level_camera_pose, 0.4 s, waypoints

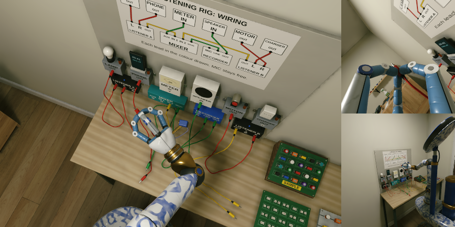R -87 803 330, -66 -25 71, -6 96 28, 7, tips 0 -9 130, 12 5 132, -12 6 132. Base. Camera 1282, 1 93 38, 100 -1 0
R478701333434475571494596528007t500500500i500500500m500500500 B500500500

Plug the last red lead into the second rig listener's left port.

R477661343456463582483593533000t500501501i483497486m516495487
